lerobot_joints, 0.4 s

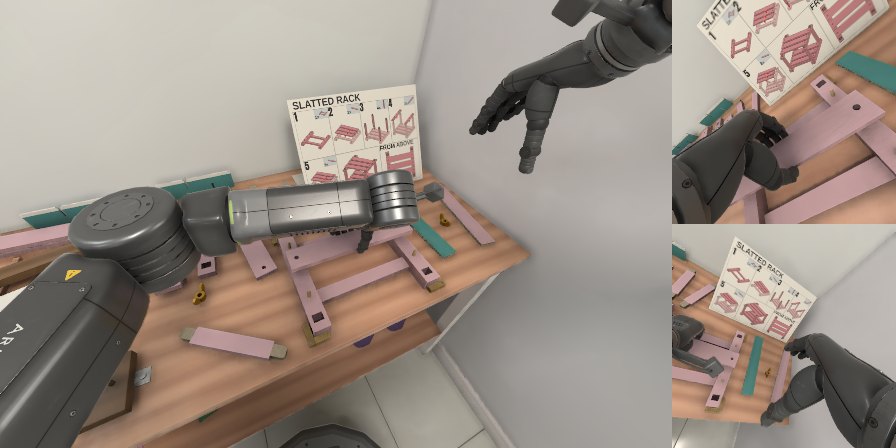R joints 128 68 -78 109 -92 95 -140, 467 -328 1088, 0 0 -100, 100 0 0, 96, tips 15 -12 123, 21 106 124, 4 106 125, -13 107 122, -28 104 102. L joints 98 -7 -89 83 52 -99 100, 510 -129 853, 0 0 -100, -97 -23 0, 44, tips 15 -17 124, 21 -76 126, 4 -76 125, -13 -76 122, -27 -73 110. Torso joints 179. Base. Camera 164 -18 1262, 69 -14 -71, -17 -99 3
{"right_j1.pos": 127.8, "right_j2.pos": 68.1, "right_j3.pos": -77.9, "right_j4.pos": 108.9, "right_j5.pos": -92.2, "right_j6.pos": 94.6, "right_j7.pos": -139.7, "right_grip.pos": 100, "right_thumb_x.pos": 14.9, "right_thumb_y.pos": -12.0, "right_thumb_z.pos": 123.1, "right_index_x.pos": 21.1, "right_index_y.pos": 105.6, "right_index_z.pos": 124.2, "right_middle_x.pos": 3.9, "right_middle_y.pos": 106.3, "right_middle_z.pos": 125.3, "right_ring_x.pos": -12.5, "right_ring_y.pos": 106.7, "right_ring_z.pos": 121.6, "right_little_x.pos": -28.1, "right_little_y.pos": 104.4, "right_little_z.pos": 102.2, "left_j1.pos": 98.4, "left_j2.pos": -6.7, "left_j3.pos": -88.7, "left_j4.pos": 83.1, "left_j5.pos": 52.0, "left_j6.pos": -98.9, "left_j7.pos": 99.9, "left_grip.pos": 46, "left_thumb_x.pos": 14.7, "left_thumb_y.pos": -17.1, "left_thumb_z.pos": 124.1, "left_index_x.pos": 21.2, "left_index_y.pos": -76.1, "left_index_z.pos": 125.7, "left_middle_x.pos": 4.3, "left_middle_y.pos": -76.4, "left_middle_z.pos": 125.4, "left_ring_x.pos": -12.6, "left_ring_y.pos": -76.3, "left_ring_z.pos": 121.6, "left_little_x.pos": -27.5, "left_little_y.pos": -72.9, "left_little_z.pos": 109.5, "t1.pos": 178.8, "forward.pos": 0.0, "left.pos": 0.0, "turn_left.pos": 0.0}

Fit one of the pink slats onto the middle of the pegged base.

{"right_j1.pos": 127.8, "right_j2.pos": 68.1, "right_j3.pos": -77.9, "right_j4.pos": 108.9, "right_j5.pos": -92.2, "right_j6.pos": 94.6, "right_j7.pos": -139.7, "right_grip.pos": 100, "right_thumb_x.pos": 14.9, "right_thumb_y.pos": -12.0, "right_thumb_z.pos": 123.1, "right_index_x.pos": 21.1, "right_index_y.pos": 105.6, "right_index_z.pos": 124.2, "right_middle_x.pos": 3.9, "right_middle_y.pos": 106.3, "right_middle_z.pos": 125.3, "right_ring_x.pos": -12.6, "right_ring_y.pos": 106.7, "right_ring_z.pos": 121.6, "right_little_x.pos": -28.2, "right_little_y.pos": 104.3, "right_little_z.pos": 102.2, "left_j1.pos": 96.8, "left_j2.pos": -6.6, "left_j3.pos": -89.8, "left_j4.pos": 83.4, "left_j5.pos": 50.3, "left_j6.pos": -98.2, "left_j7.pos": 101.6, "left_grip.pos": 30, "left_thumb_x.pos": 14.6, "left_thumb_y.pos": -41.0, "left_thumb_z.pos": 118.4, "left_index_x.pos": 20.9, "left_index_y.pos": -62.7, "left_index_z.pos": 123.5, "left_middle_x.pos": 3.8, "left_middle_y.pos": -69.7, "left_middle_z.pos": 124.3, "left_ring_x.pos": -12.0, "left_ring_y.pos": -72.9, "left_ring_z.pos": 120.8, "left_little_x.pos": -27.4, "left_little_y.pos": -72.8, "left_little_z.pos": 109.5, "t1.pos": 178.8, "forward.pos": 0.0, "left.pos": 0.0, "turn_left.pos": 0.0}
